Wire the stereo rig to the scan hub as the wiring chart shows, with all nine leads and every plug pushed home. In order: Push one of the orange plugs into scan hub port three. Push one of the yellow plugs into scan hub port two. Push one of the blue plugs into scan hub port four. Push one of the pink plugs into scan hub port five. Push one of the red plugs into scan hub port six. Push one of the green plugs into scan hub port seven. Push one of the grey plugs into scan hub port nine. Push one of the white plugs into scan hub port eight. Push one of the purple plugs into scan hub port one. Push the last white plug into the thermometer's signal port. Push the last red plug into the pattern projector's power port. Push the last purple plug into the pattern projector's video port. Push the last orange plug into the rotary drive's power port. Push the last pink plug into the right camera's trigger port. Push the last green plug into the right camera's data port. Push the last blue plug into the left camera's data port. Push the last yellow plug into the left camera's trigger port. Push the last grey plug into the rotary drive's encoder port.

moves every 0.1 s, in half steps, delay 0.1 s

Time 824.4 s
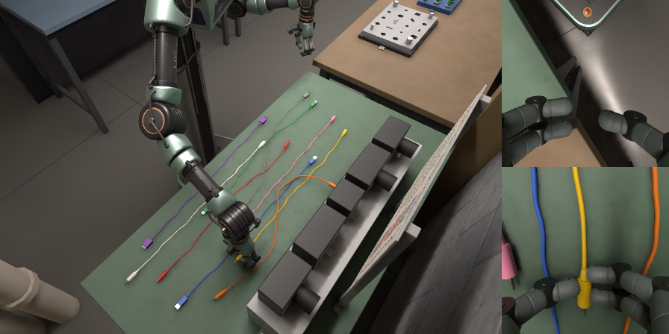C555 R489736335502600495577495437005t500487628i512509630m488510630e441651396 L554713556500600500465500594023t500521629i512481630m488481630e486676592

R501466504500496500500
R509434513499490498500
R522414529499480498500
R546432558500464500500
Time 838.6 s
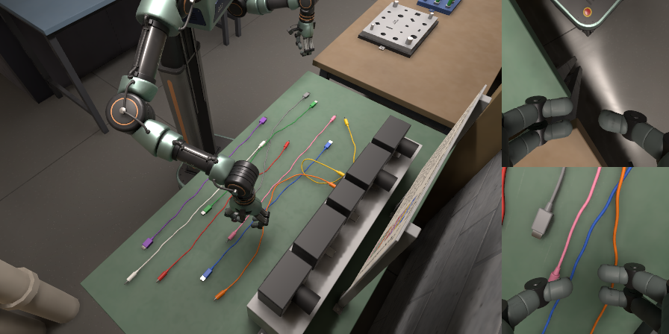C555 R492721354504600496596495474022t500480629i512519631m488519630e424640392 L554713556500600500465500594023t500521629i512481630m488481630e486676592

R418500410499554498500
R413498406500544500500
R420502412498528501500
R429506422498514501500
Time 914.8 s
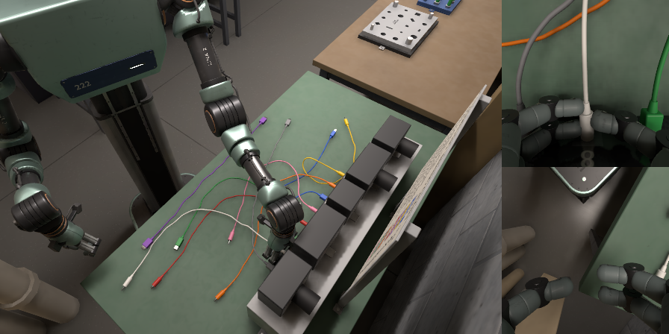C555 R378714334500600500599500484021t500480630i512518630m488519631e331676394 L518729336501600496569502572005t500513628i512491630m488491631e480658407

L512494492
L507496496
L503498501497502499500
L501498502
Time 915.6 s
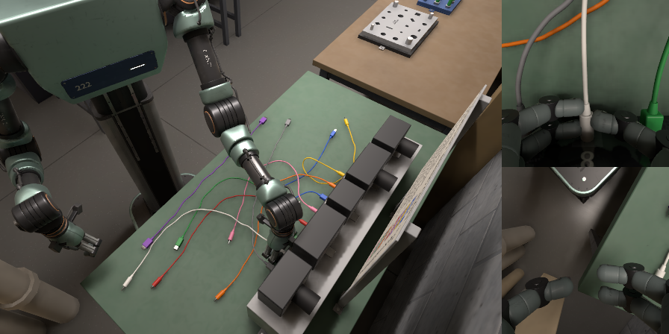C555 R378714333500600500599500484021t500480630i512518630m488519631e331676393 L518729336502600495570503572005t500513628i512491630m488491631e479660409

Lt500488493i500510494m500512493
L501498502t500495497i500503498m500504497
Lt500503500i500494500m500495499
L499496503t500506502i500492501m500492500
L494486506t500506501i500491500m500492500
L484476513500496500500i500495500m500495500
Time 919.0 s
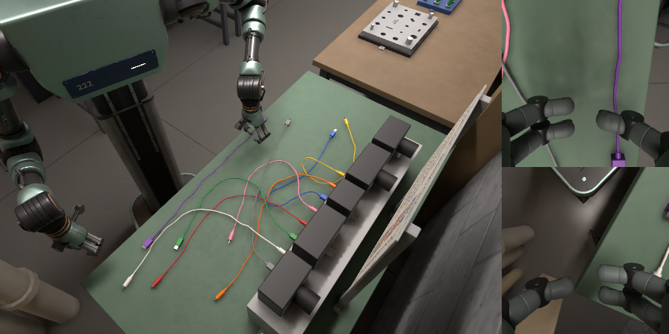C555 R382714334500600501599500486021t500480630i512518630m488519631e333676394 L501726447506600499428505569019t500518629i512482631m488483630e499632519

B491531543
B493523531
B497509514
hold
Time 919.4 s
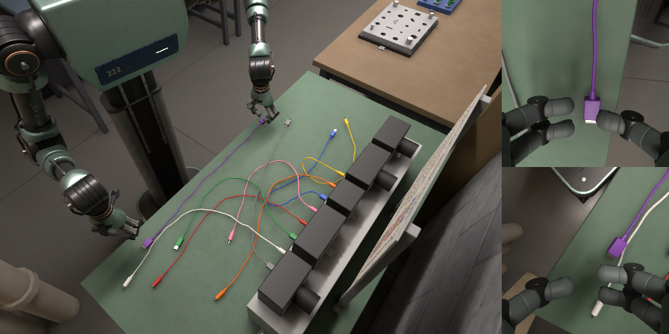C555 R405713345499600499600501498021t500480630i512518630m488519631e348676396 L510727472505600498420505559019t500518629i512482631m488483630e497631541

hold
hold
hold
hold
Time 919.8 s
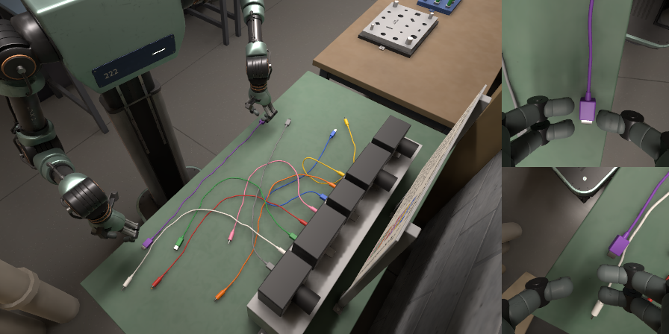C555 R403714342500600501600500498021t500480630i512518630m488519631e348676396 L507725470506600499419505559019t500518629i512482631m488483630e496631541

hold
hold
hold
hold
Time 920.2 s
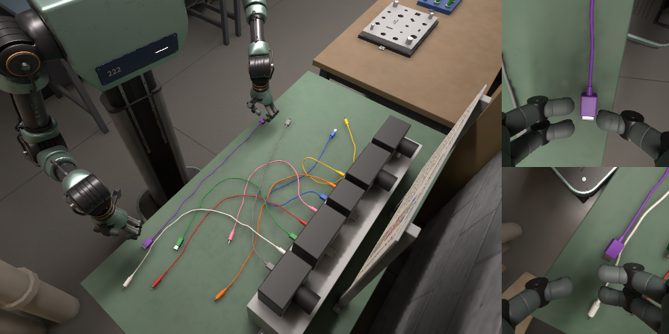C555 R404714344500600500600500498021t500480630i512518630m488519631e348676396 L508726471506600499419505559019t500518629i512482631m488483630e497631542

L498508501t500505500i500496500m500495500
L499520503
L499532503
L497540502
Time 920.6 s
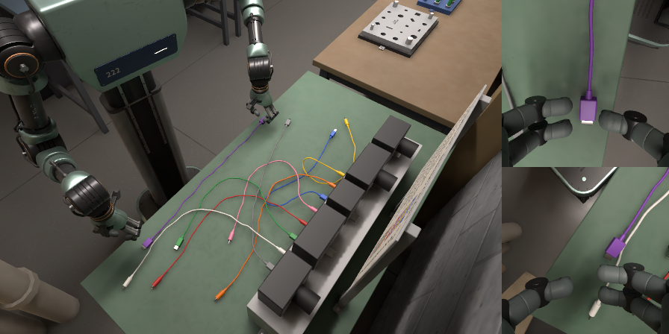C555 R404714344500600500600500498021t500480630i512518630m488519631e348676396 L508728471506600499419505559025t500522629i512480631m488480630e493635542

L496536501
L497524499
L497512499
L500504500
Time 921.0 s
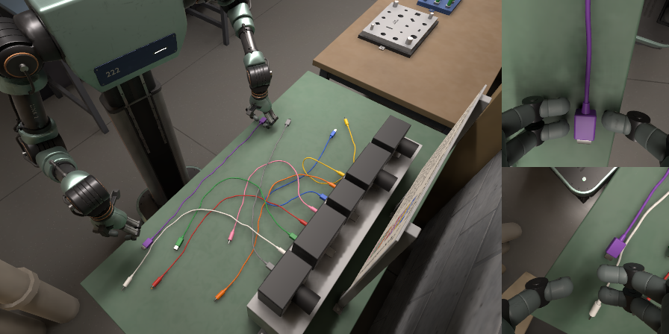C555 R404714344500600500600500498021t500480630i512518630m488519631e348676396 L508736471506600499419505559028t500523629i512478631m488478630e481644540

hold
Lt500500502
Lt500496501i500504500m500504500
Lt500495501i500505500m500505500
L503500501i500505500
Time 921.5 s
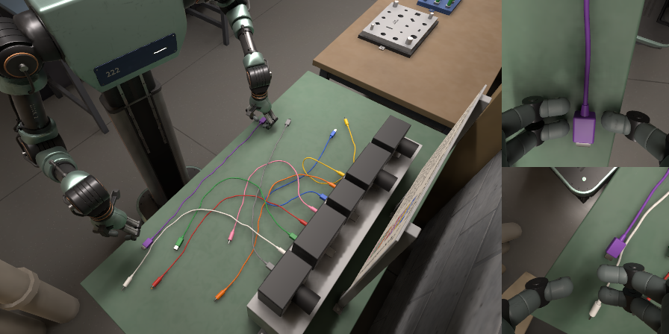C555 R404714344500600500600500498021t500480630i512518630m488519631e348676396 L507736471506600499419505559026t500522629i512479631m488479630e481645540

L504500502i500505500m500505500
L504500502t500498501i500505500m500505500
Lt500503501i500505500m500500501
Li500505500m500499500
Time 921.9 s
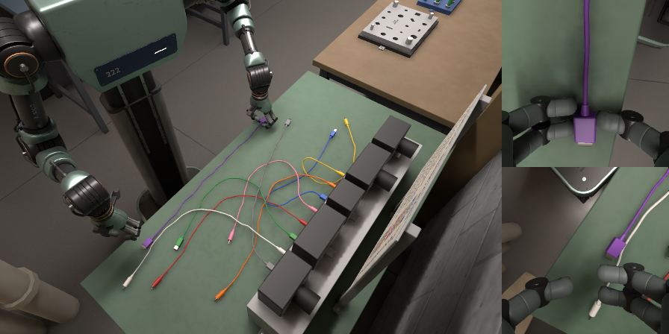C555 R404714344500600500600500498021t500480630i512518630m488519631e348676396 L508736471506600499419505559016t500518629i512485631m488484631e481644540

L501502502i500505500
Li500505500
Li500505500
Lt500497500i500502499m500503499
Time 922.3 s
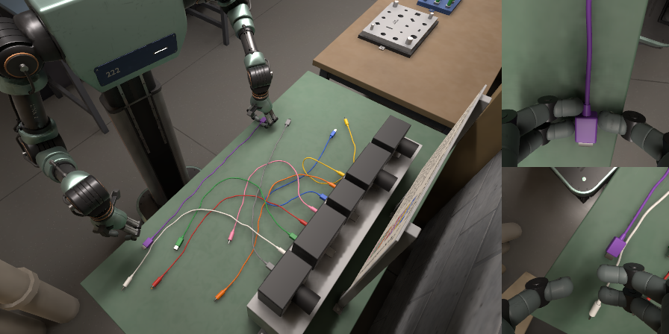C555 R404714344500600500600500498021t500480630i512518630m488519631e348676396 L508736471506600499419505559016t500519628i512491631m488483631e482644540

Lt500490496i500506496m500508496
Lt500484492i500510493m500513493
Lt500483491i500513492m500514493
Lt500483491
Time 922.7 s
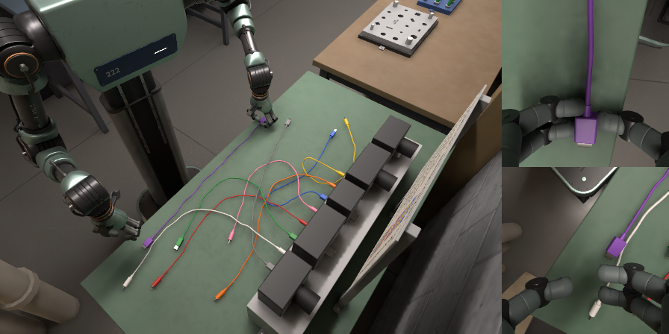C555 R404714344500600500600500498021t500480630i512518630m488519631e348676396 L508736472506600499419505559012t500517628i512492630m488485630e481644540

L500498500
L500486500500502500500i500514492m500514493
L505470497500506500500t500483490m500515493
L524454482500518500500
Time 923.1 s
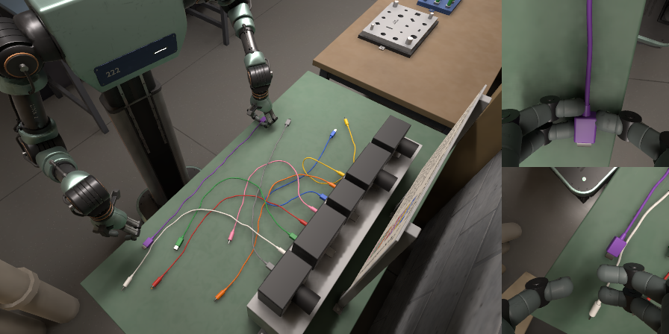C555 R404714344500600500600500498021t500480630i512518630m488519631e348676396 L508735472506600499420505559011t500516629i512492630m488485630e483643540

L544446466500532500500
L564458452500544500500
L577476442500554500500
L580486439501560502500
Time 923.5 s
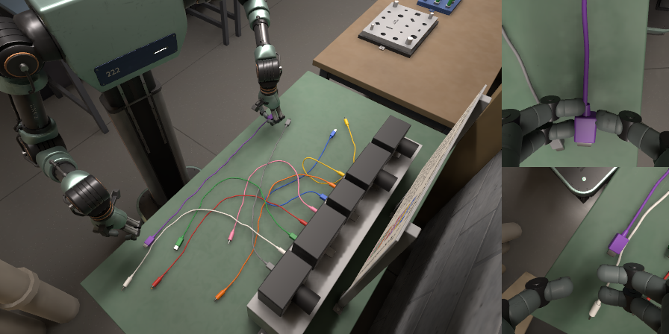C555 R404714344500600500600500498021t500480630i512518630m488519631e348676396 L517726465506600498435505576011t500516629i512492630m488485630e499636538

L575490443500560500500
L575490443500562500500
L575490440500562500500
L575490443499560498500
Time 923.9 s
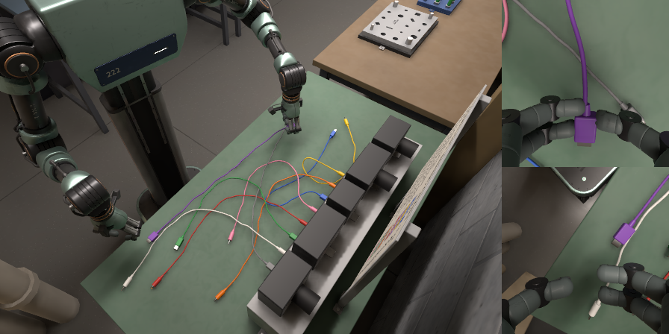C555 R404714344500600500600500498021t500480630i512518630m488519631e348676396 L535723451503600496476504597011t500516629i512492630m488485630e500651524

L577490442501562497500
L577488442502564499500
L577490442500562500500
L579494442499558498500
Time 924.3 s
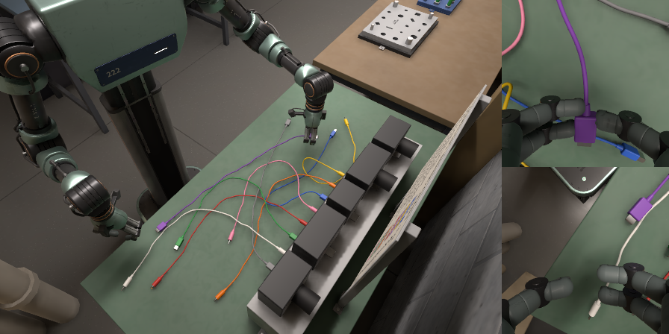C555 R404714344500600500600500498021t500480630i512518630m488519631e348676396 L552721438500600495522504597011t500516629i512492630m488485630e504662504

L581500438501554497500
L577516439501544497500
L564532448501528497500
L544532466501514497500
